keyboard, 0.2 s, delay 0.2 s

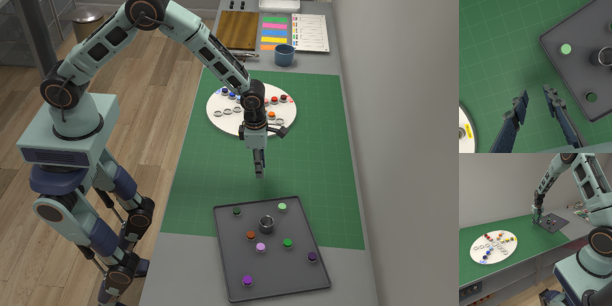R 102 963 938, 13 99 -1, -14 1 -99, 35. Base. Camera 1867, 0 69 72, 100 0 0

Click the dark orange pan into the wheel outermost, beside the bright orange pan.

> a9 s48
